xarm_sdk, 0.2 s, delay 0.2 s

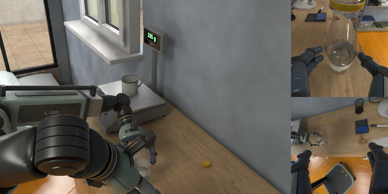R 545 37 386, 24 61 -76, 72 -63 -28, 126, tips 0 -75 146, 12 74 147, -12 74 147. L 446 360 108, 53 -65 -54, -78 -62 -1, 79, tips 0 51 146, 12 -45 147, -12 -45 147. Camera 651 -339 788, -23 84 -49, 96 27 1
right.set_servo_cartesian([545.1, 36.9, 386.2, -159.9, -36.4, 36.7])
right.set_gripper_position(850)
right.move_thumb(0.0, -74.9, 145.6)
right.move_index(11.5, 73.6, 146.7)
right.move_middle(-11.5, 73.6, 146.7)
left.set_servo_cartesian([446.1, 360.3, 107.8, -179.2, -57.1, -52.0])
left.set_gripper_position(530)
left.move_thumb(0.0, 50.9, 145.6)
left.move_index(11.5, -44.7, 147.3)
left.move_middle(-11.5, -45.0, 147.2)

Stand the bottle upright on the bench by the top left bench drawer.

right.set_servo_cartesian([544.9, 37.1, 386.4, -159.9, -36.5, 36.7])
left.set_servo_cartesian([416.3, 396.6, 162.0, -179.2, -57.1, -52.0])
left.set_gripper_position(850)
left.move_thumb(0.0, 75.5, 145.5)
left.move_index(11.5, -74.1, 146.8)
left.move_middle(-11.5, -73.8, 146.8)
